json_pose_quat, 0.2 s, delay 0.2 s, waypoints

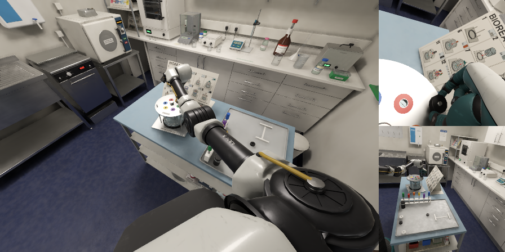R 727 -258 181, -1 0 -100, 100 -8 -1, 13, tips 16 29 124, 15 68 125, 6 44 69, -10 42 62, -22 41 56. Base. Head -25 50. Camera 64 -37 688, 58 -27 -77, -42 -91 0
{"arm": {"position": [0.727, -0.258, 0.181], "rotation": [0.004, -0.736, -0.677, 0.001], "gripper": 0.013, "thumb": [0.016, 0.029, 0.124], "index": [0.015, 0.068, 0.125], "middle": [0.006, 0.044, 0.069], "ring": [-0.010, 0.042, 0.062], "little": [-0.022, 0.041, 0.056]}, "base": [0.000, 0.000, 0.000], "head": [-0.437, 0.871]}

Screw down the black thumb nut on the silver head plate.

{"arm": {"position": [0.727, -0.257, 0.182], "rotation": [-0.002, -0.736, -0.677, 0.004], "gripper": 0.017, "thumb": [0.009, 0.026, 0.124], "index": [0.023, 0.071, 0.126], "middle": [0.006, 0.044, 0.068], "little": [-0.021, 0.041, 0.055]}, "head": [-0.435, 0.872]}
